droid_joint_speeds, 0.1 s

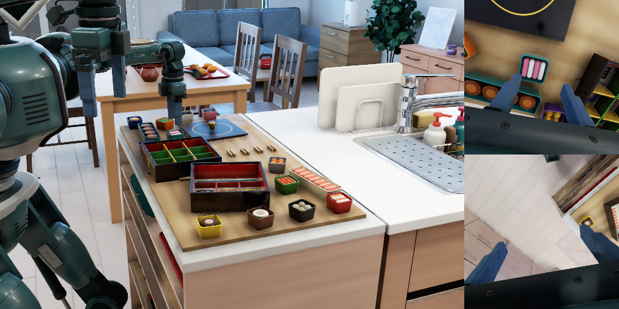R joints -21 135 47 97 -46 99 -143, 391 -273 359, 0 0 -100, 0 100 0, 110. L joints 124 105 -117 124 -93 99 55, 289 445 99, 0 -1 -100, 56 -83 1, 60. Torso joints 374. Base. Camera 750 -1057 590, -17 92 -37, 98 18 0

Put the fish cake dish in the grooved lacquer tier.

[-0.01, -0.01, -0.01, 0.02, -0.01, -0.02, 0.01, 0.00, 0.23, 0.10, -0.19, -0.03, -0.09, 0.08, -0.09, 0.45, 0.008, 0.000, 0.000, 0.00]
